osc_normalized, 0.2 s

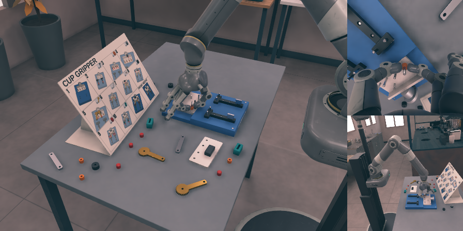R 565 -83 39, 0 0 -100, 72 70 0, 11, tips 0 -19 158, 30 111 168, 0 15 160, -30 110 168. Base. Camera 228 822 750, 33 -72 -61, -91 -42 0

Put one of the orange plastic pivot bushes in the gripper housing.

[-0.001, 0.000, -0.003, 0.000, 0.000, 0.000, 0.80, 0.000, -0.020, 0.001, 0.000, 0.000, 0.000, 0.000, 0.019, 0.002, 0.000, 0.000, 0.000, 0.000, 0.000, 0.000]
